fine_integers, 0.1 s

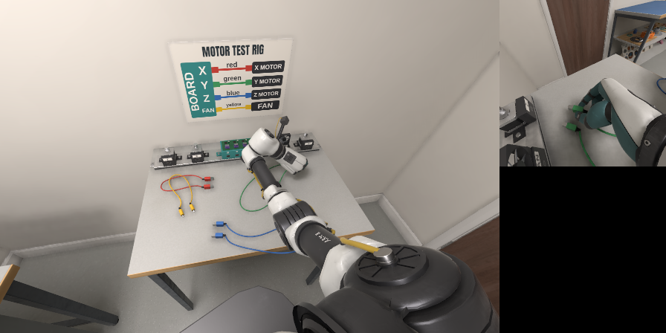R 460 -535 45, 23 -59 -78, -95 -32 -4, 1, tips 15 36 124, 16 58 125, 6 44 65, -10 42 58, -22 41 53. Base. Head -32 45. Camera 79 -48 631, 58 -37 -72, -53 -85 2
45979,-53540,4539,21539,-15690,7991,59,1525,3569,12415,1592,5849,12511,630,4407,6501,-973,4186,5791,-2168,4122,5306,0,0,0,-5561,7768

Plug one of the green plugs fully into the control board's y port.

47245,-50659,5507,23138,-16784,9427,0,1612,4231,12234,1691,5163,12306,625,4400,6475,-976,4197,5757,-2139,4127,5307,-3,-5,1,-5554,7768
